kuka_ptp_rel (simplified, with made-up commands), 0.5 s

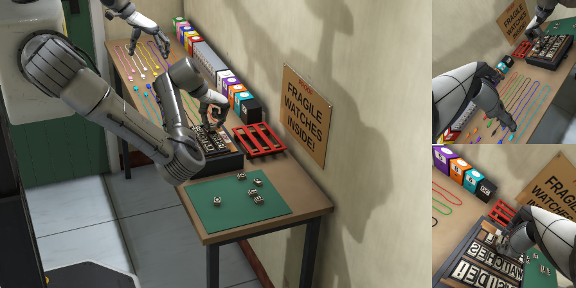R joints 41 15 -64 106 11 -98 77, 553 45 104, -7 0 -100, 100 0 -7, 10, tips 15 32 134, 16 68 135, 7 48 67, -11 47 60. L joints 12 105 -32 127 -102 29 -161, 424 359 238, 0 0 -100, -91 42 0, 104, tips 9 10 133, 25 -112 135, 6 -113 135, -11 -113 131. Torso joints 820. Base. Camera 38 -1388 1048, 29 78 -56, 94 -34 0

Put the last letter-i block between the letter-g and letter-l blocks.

R: PTP_REL {A1 -0.73, A2 -0.21, A3 -0.48, A4 -1.54, A5 -0.31, A6 1.63, A7 0.02}
R: GRIP(0.0)
R: SET_thumb({thumb_x 0.0, thumb_y 1.1, thumb_z 0.1})
L: PTP_REL {A1 -0.01, A2 0.00, A3 -0.01, A4 -0.03, A5 0.05, A6 -0.03, A7 -0.06}
